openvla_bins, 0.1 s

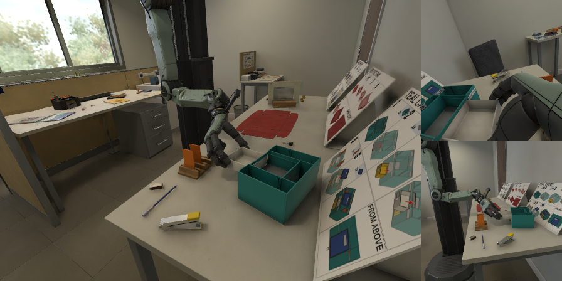R 80 46 618, 57 78 -26, -73 32 -61, 89, tips 18 0 149, 30 107 150, 8 108 150, -13 52 68. Base. Camera 1154, -7 -91 -41

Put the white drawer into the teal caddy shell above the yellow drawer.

131 128 127 128 128 128 164 128 128 128 128 128 128 128 128 128 128 128 128 128 128 128
